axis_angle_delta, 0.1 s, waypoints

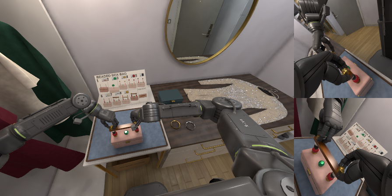R 435 -2 1051, -4 9 -100, 90 43 0, 17, tips 13 24 104, 20 54 105, 6 54 105, -8 35 48, -18 35 43. L 432 131 1051, -9 1 -100, 20 98 -1, 16, tips 13 -25 104, 21 -54 106, 5 -53 105, -8 -35 47, -18 -34 43. Base. Camera 136 -13 1539, 70 -12 -71, -17 -98 0

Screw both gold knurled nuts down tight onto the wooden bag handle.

right position: -0.1 0.0 0.1; rotation: -0.53 0.05 0.85 0.8; gripper: 2.2; thumb: 0.0 -0.2 0.0; index: 0.0 0.2 0.0; middle: 0.0 0.3 0.0; ring: 0.0 0.0 0.0; little: 0.0 -0.1 0.1
left position: -0.1 0.0 0.1; rotation: 0.33 -0.18 0.92 0.7; gripper: 2.2; thumb: 0.0 0.2 0.0; index: 0.0 -0.4 0.0; middle: 0.0 -0.3 0.0; ring: -0.1 0.0 0.1; little: 0.1 0.0 0.0
base: 0.0 0.0 0.0
